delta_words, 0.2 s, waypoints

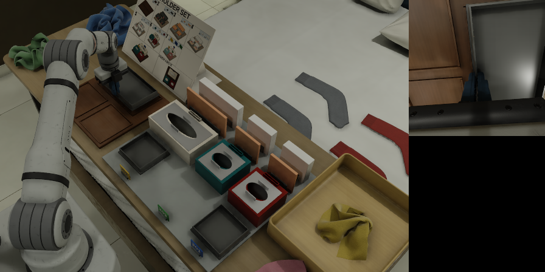R -328 1094 1147, 0 100 0, 75 1 67, 3. Camera 1145, 0 76 65, 100 0 0

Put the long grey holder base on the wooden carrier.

R right 1 down 9 near 1 tipaway 1 tipright 1 close 3
